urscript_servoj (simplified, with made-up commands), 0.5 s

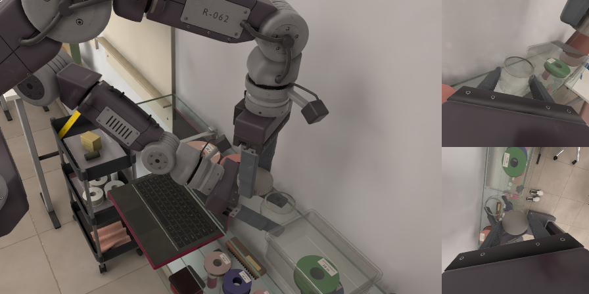R joints 22 41 67 0 72 -139, 490 -367 158, 0 0 -100, -89 -45 0, 59. L joints -49 88 38 12 -12 -11, 565 -369 24, 64 -66 -40, -72 -70 0, 68. Torso joints 861. Camera 137 -739 615, 47 63 -61, 83 -55 6
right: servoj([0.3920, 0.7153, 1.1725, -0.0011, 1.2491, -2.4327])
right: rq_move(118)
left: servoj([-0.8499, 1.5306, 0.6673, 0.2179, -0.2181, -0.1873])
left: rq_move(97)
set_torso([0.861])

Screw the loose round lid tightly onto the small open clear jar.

right: servoj([0.3929, 0.7297, 1.2091, -0.0010, 1.1982, -2.4336])
right: rq_move(140)
left: servoj([-0.8577, 1.4134, 0.8893, 0.1715, -0.3207, -0.1342])
left: rq_move(114)
